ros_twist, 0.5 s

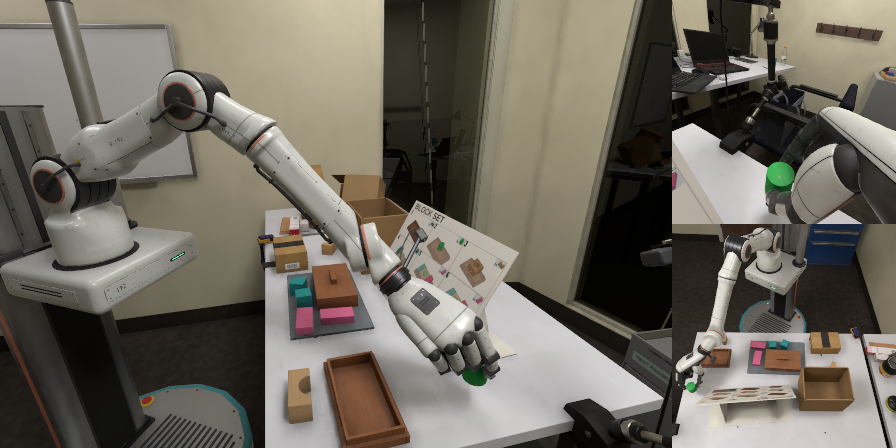R 901 57 843, 43 21 -88, 68 -71 17, 21, tips 21 37 176, 21 97 178, 9 63 89, -14 60 80, -31 60 72. Camera 836 -483 1295, -32 89 -34, 94 33 -4

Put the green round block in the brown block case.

twist: {linear: {x: -0.222, y: -0.066, z: 0.034}, angular: {x: -0.01, y: 0.01, z: -0.22}}
gripper: {position: 0.006}
thumb: {thumb_x: 0.000, thumb_y: 0.000, thumb_z: 0.000}
index: {index_x: 0.000, index_y: 0.000, index_z: 0.000}
middle: {middle_x: 0.000, middle_y: 0.000, middle_z: 0.000}
ring: {ring_x: 0.000, ring_y: 0.000, ring_z: 0.000}
little: {little_x: 0.000, little_y: 0.000, little_z: 0.000}
